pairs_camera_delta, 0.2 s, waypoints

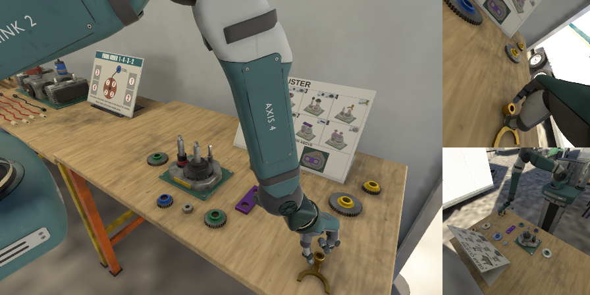R 219 237 556, 11 93 36, 90 -25 36, 21, tips 15 22 125, 15 72 125, 6 44 74. Base. Camera 529, -2 -85 -53

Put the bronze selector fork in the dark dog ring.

position x=+0 y=+2 z=+2 rotation rx=-4.9 ry=-4.4 rz=-6.0 grip=-1 index index_x=+0 index_y=+0 index_z=+0 middle middle_x=+0 middle_y=+0 middle_z=+0
